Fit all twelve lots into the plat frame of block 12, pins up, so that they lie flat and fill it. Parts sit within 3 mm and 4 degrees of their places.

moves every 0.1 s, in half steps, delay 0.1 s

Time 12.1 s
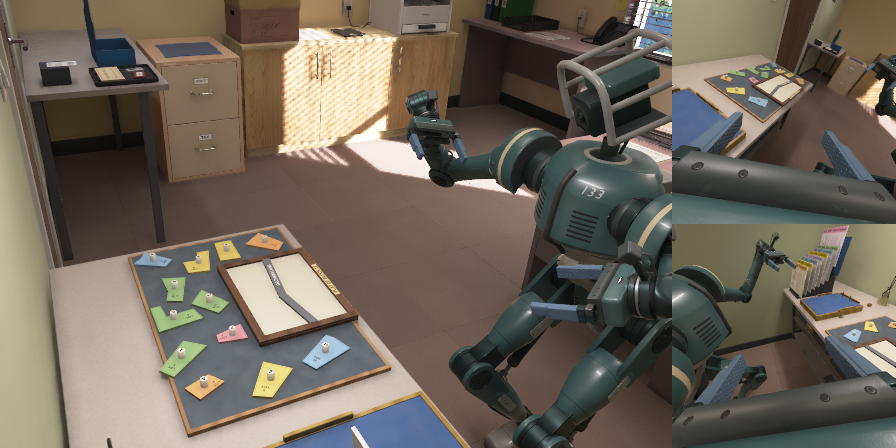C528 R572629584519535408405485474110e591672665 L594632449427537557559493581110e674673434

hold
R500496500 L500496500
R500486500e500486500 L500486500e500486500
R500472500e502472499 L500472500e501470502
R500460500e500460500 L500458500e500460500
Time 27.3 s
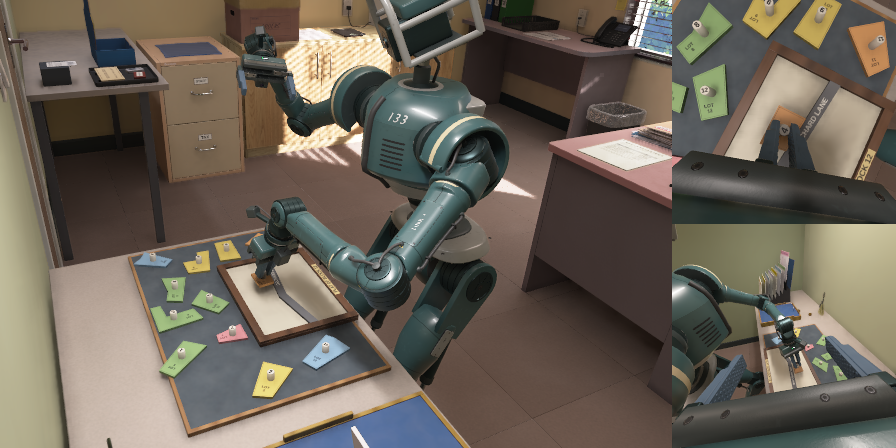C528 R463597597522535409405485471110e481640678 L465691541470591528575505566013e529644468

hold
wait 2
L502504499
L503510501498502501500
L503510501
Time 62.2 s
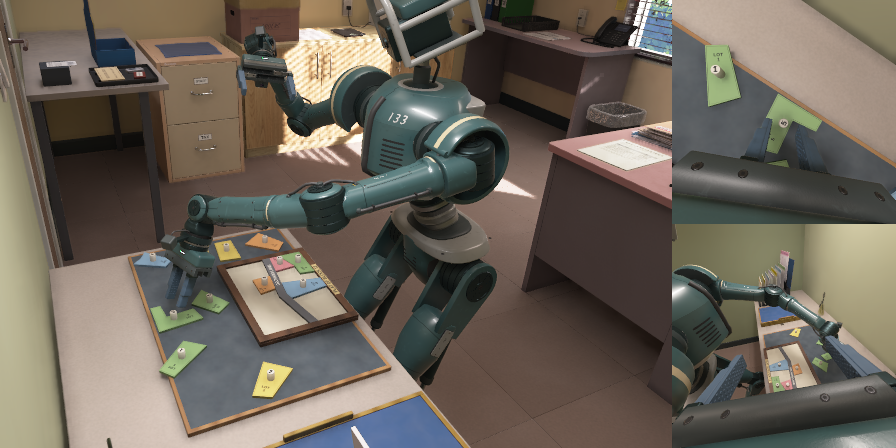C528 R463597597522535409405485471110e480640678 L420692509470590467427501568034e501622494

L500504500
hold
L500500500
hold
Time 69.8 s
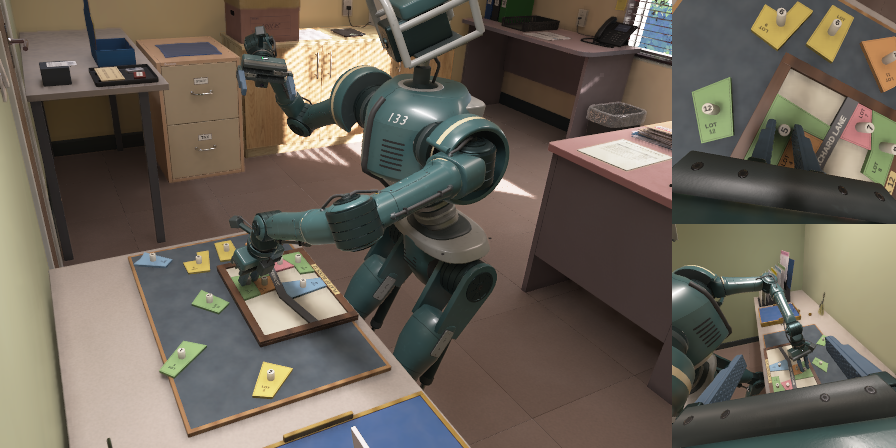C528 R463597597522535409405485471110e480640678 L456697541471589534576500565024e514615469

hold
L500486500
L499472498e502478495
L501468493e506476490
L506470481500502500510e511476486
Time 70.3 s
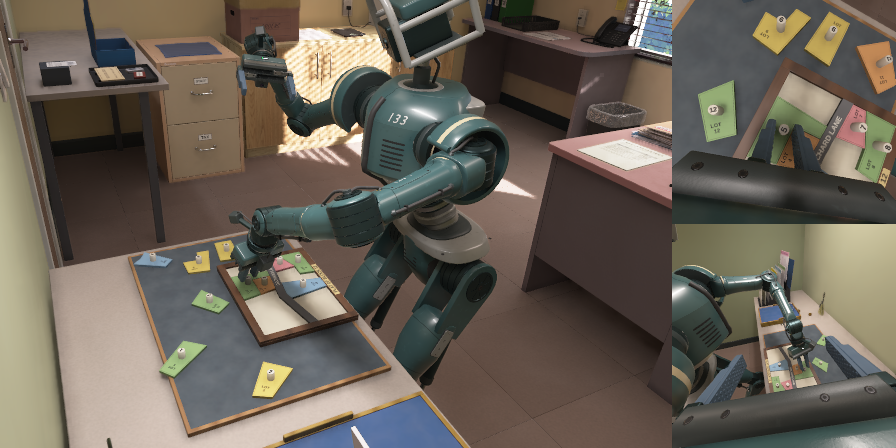C528 R463597597522535409405485471110e480640678 L456693541471589534576500565024e515613468

L512482458
L520494434499502498500
L525500413
L528502401499502498500
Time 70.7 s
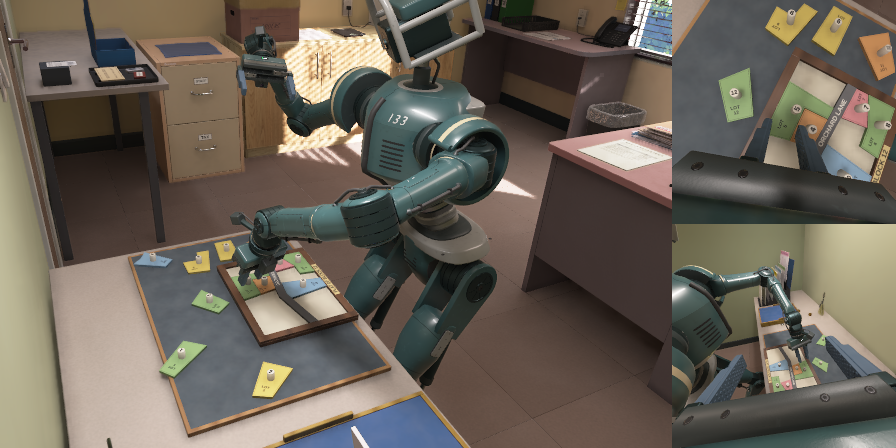C528 R463597597522535409405485471110e480640678 L460690529471589534577500564034e520609462

L531500397497502499500
L531500397497504499500e568490457
L531500397
L530500395498502496500
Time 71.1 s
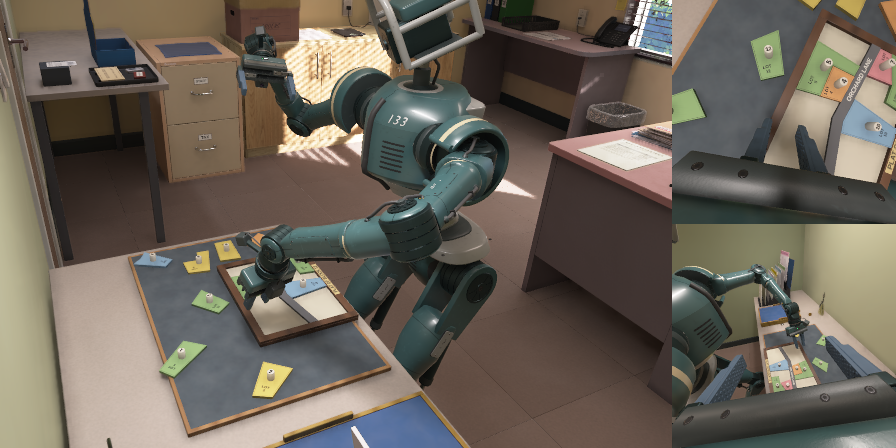C528 R463597597522535409405485471110e480641678 L466690507473590534578500563034e536608451

L530500395496502497500
L530502395497504499500
L531502397499504498500e559502484
L530502400499502498500e550500488
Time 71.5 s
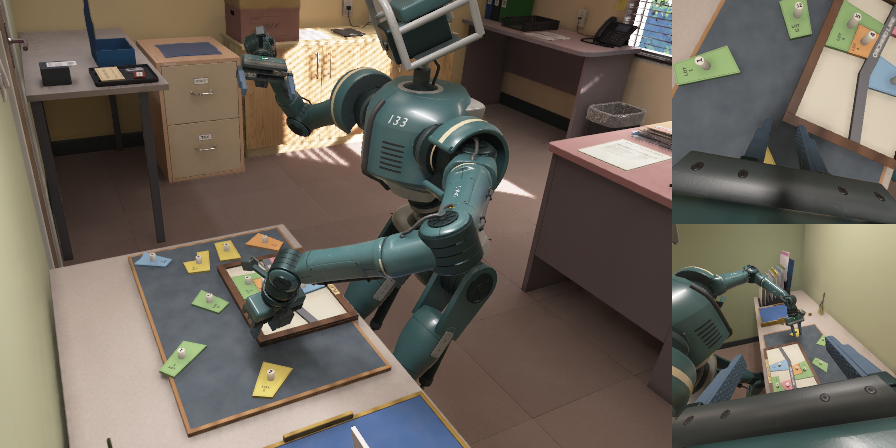C528 R463597597522535409405485471110e480640678 L473690483474591533579500561034e551609445

L525504413497502499500e538498492
L521506431
L511508456
L505514479499500498500
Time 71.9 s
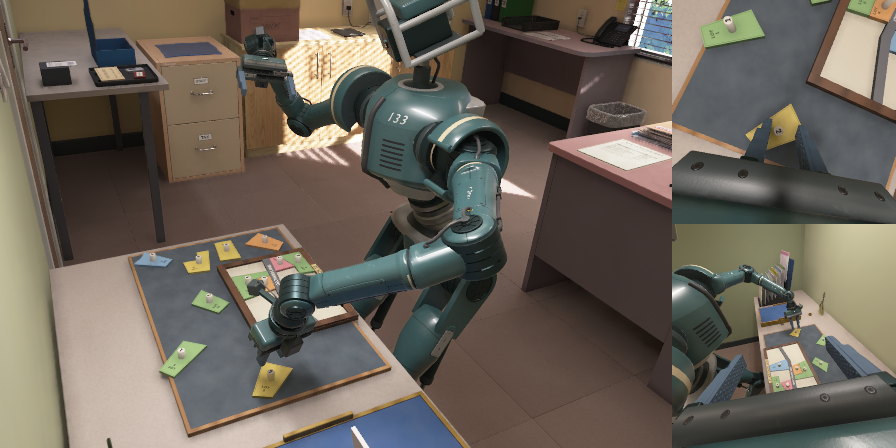C528 R463597597522535409405485471110e480641678 L478691466475591533580500560034e560609443

L501514493
L499510498
L500506500
hold
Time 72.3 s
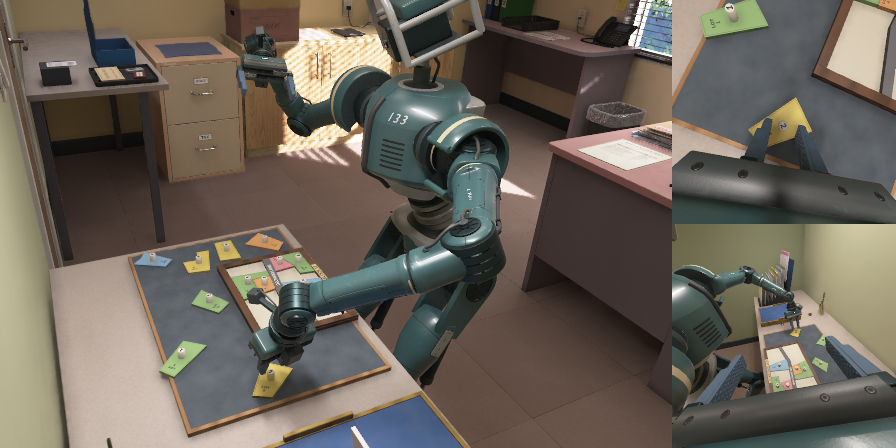C528 R463597597522535409405485471110e480640678 L479693464476591533580499560034e560611443

hold
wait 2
L501508502
L500518504500502500497
L500526504
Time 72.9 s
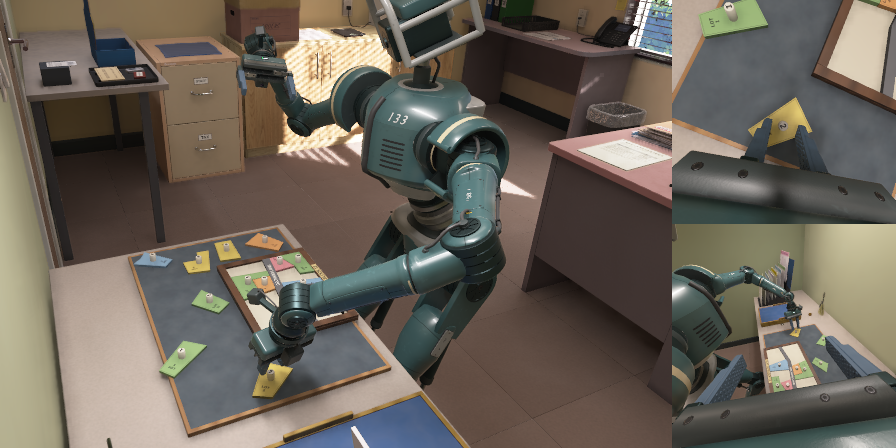C528 R463597597522535409405485471110e480640678 L479694464476591533580499560034e560611443

L497526504500500500497
L499520503
L500512500
hold
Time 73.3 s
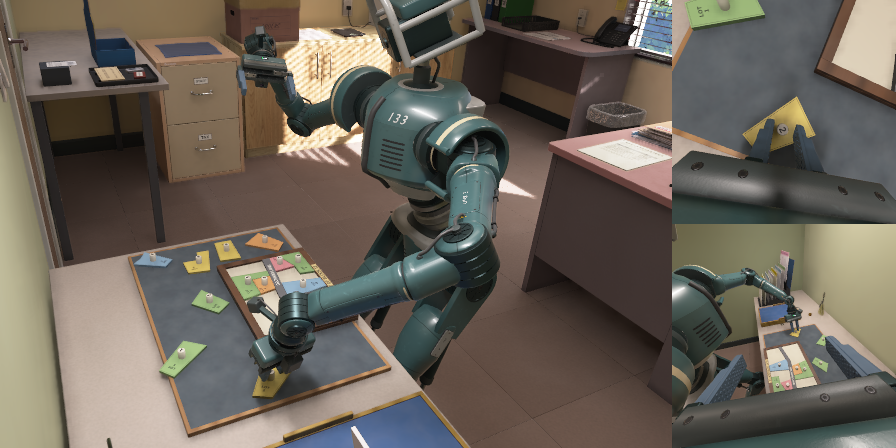C528 R463597597522535409405485471110e480640678 L478699465476591533580499560028e558613443

hold
L498500501500500500479
hold
L500500500
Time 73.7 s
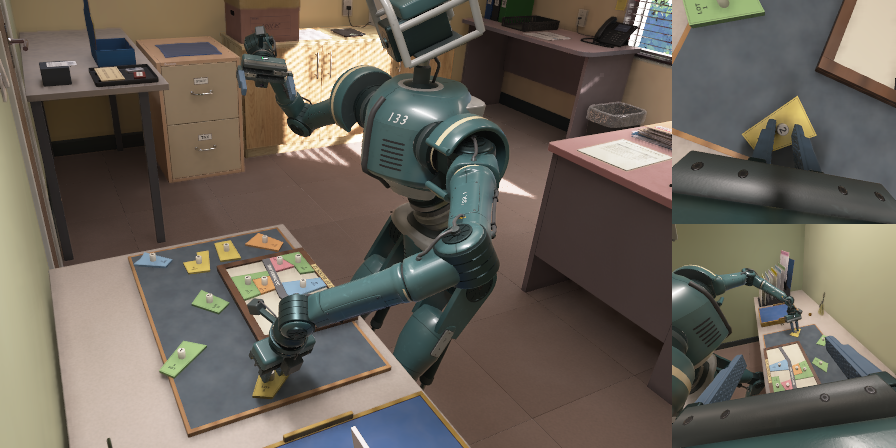C528 R463597597522535409405485471110e480640678 L478700465476591533580499560019e557614444

hold
hold
hold
L500484500
L501466502
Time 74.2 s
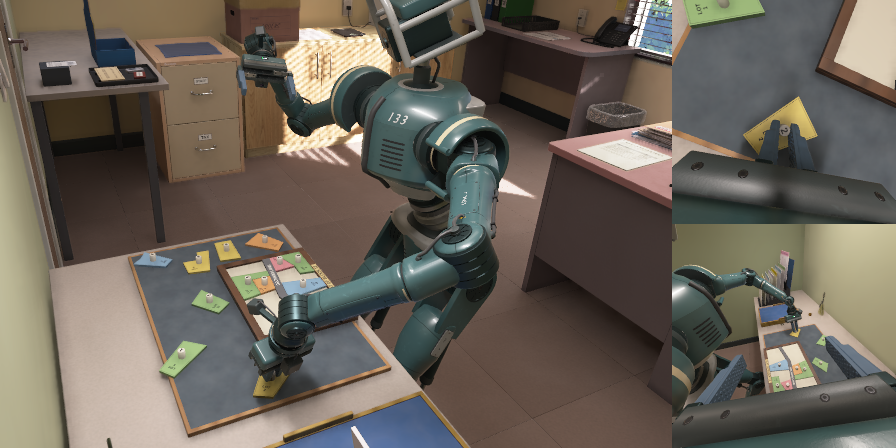C528 R463597597522535409405485471110e480640678 L478700465476591533580499560014e558613443

L501448502500498500500
L500442504500494500500
L499456512500486500500
L497478517502476499500
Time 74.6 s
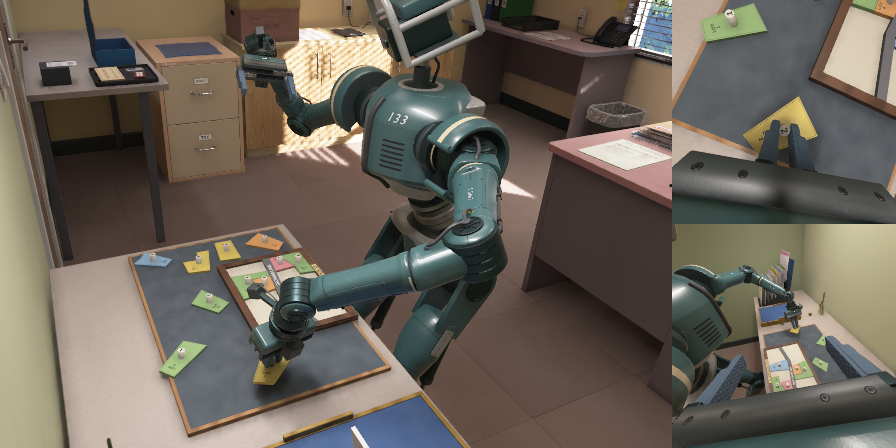C528 R463597597522535409405485471110e480640678 L478690466475591532579499562014e561609443

L496494522502468499500
L496500527500464500500
L497500529501462502500e499486498
L497500526503462501500e498484501
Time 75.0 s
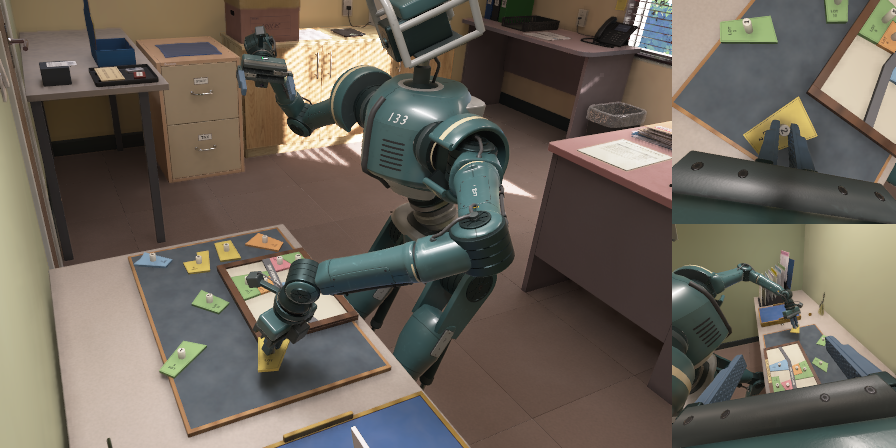C528 R463597597522535409405485471110e480640678 L478687471469592526563499578014e562607442

L497500526503462501500
L497500529500460500500
L497500529500460500500
L497500529502462499500
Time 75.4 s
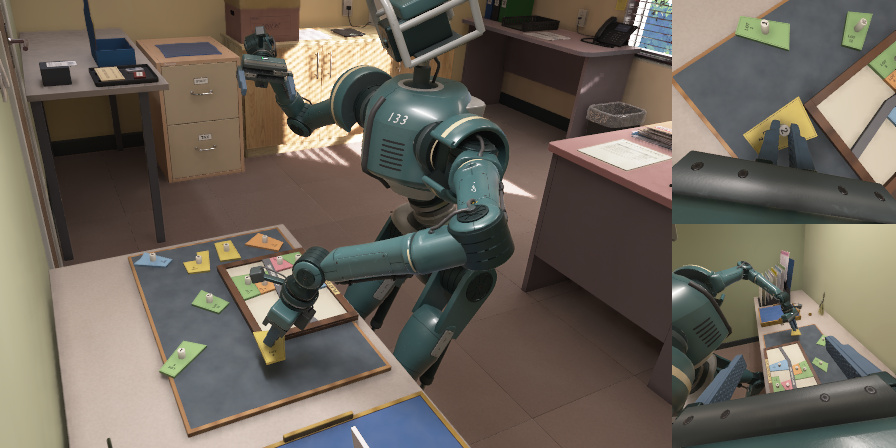C528 R463597597522535409405485471110e480640678 L477687478462591515534499594014e560605443

L497500526503462501500
L496500527503460501500
L497502529502460499500
L497500529500460500500
